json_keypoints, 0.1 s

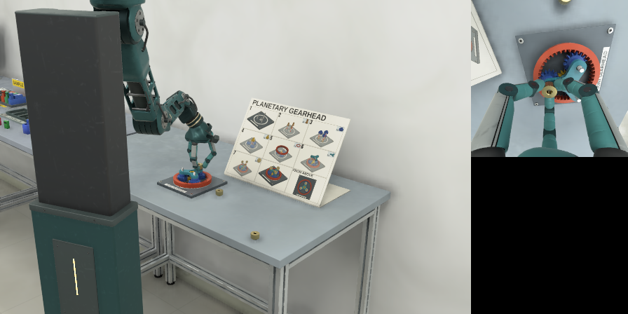R 552 14 65, 0 1 -100, -55 83 1, 19, tips 0 -18 151, 15 9 152, -16 9 151. Base. Camera -1075 -761 745, 88 34 -34, 37 -93 1
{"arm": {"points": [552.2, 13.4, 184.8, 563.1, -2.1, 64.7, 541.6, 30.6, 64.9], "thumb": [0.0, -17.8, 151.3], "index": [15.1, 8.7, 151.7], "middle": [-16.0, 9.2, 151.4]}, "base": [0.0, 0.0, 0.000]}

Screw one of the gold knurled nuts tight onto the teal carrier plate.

{"arm": {"points": [552.8, 13.9, 185.8, 555.0, 2.5, 65.7, 551.8, 26.5, 65.8], "thumb": [0.0, 3.0, 140.5], "index": [-10.9, -6.3, 133.8], "middle": [9.6, -5.8, 133.9]}, "base": [-0.2, 0.0, 0.000]}
